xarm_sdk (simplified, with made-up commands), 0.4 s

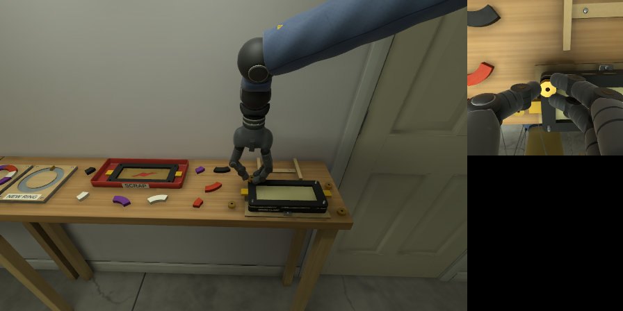R 692 -34 951, -1 0 -100, -9 -100 0, 11, tips 0 -17 176, 15 16 178, -15 16 177. Base. Head 2 35. Camera 144 0 1413, 82 3 -58, 3 -100 0
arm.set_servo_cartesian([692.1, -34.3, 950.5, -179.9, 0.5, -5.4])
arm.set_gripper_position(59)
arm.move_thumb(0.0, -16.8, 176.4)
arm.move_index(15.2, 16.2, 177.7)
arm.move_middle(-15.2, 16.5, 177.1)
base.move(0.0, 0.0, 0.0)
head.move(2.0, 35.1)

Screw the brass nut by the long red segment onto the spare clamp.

arm.set_servo_cartesian([693.9, -36.6, 949.0, -180.2, 0.3, -51.0])
arm.set_gripper_position(0)
arm.move_thumb(0.0, -2.1, 170.5)
arm.move_index(15.2, 4.8, 173.7)
arm.move_middle(-15.2, 7.0, 173.5)
head.move(1.9, 35.1)
